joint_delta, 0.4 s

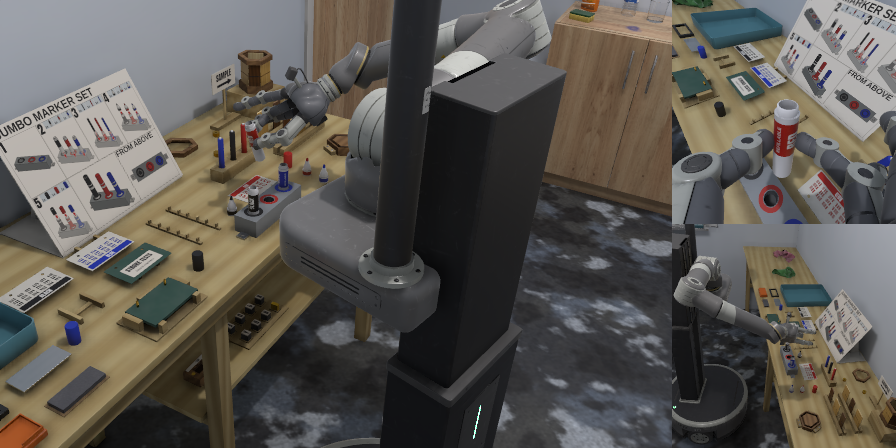R joints 93 76 66 104 -26 55 -28, 553 -176 1012, 42 74 -52, 89 -45 8, 19, tips 0 -21 176, 30 103 172, 0 21 178, -30 103 172. Torso joints 862. Camera -494 801 1717, 53 -64 -55, -75 -66 4

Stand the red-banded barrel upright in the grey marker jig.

R409580475305420794306485t500505498i500500500m500493497r500500500
